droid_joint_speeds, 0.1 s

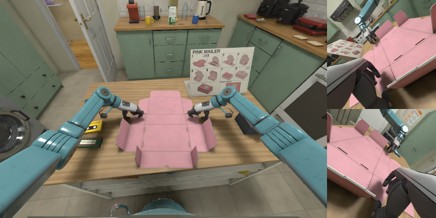R joints 57 25 -48 46 92 -69 -80, 566 -195 813, 1 8 -100, 17 98 8, 27, tips 16 18 107, 17 76 107, 6 44 74. L joints 51 17 -28 50 72 -76 -77, 565 170 814, 1 -8 -100, -17 98 -8, 26, tips 16 -18 107, 17 -75 108, 6 -44 74. Torso joints 326. Base. Head 0 49. Camera 140 0 1379, 66 0 -75, 0 -100 0

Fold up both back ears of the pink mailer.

[-0.01, -0.14, 0.00, -0.20, -0.02, 0.07, -0.12, 0.72, 0.000, 0.000, 0.000, 0.000, 0.000, 0.000, 0.000, 0.000, 0.000, 0.04, -0.13, -0.02, -0.25, -0.03, 0.12, -0.13, 0.73, 0.000, 0.000, 0.000, 0.000, 0.000, 0.000, 0.000, 0.000, 0.000, 0.000, 0.000, 0.000, 0.00, 0.00, 0.00]
